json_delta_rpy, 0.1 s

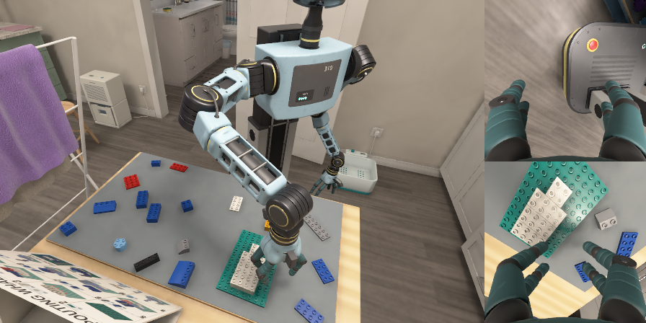R 530 -381 910, 0 -1 -100, 11 99 -1, 49, tips 19 -32 131, 19 33 131, -19 34 131, -19 -34 131. L 59 268 469, 0 -17 -98, 0 -98 17, 112, tips 19 66 131, 19 -66 131, -19 -66 131, -19 66 131. Base. Camera 785 -611 1499, -70 36 -62, 44 90 3

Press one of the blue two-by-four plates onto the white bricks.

{"right": {"position": {"x": 2.4, "y": 15.9, "z": 1.3}, "rotation": {"roll": 0.0, "pitch": 0.1, "yaw": 10.3}, "grip": 0.27, "thumb": {"thumb_x": 0.0, "thumb_y": 7.1, "thumb_z": -2.0}, "index": {"index_x": 0.0, "index_y": -9.2, "index_z": -2.0}, "middle": {"middle_x": 0.0, "middle_y": -10.6, "middle_z": -2.0}, "ring": {"ring_x": 0.0, "ring_y": 10.6, "ring_z": -2.0}}}
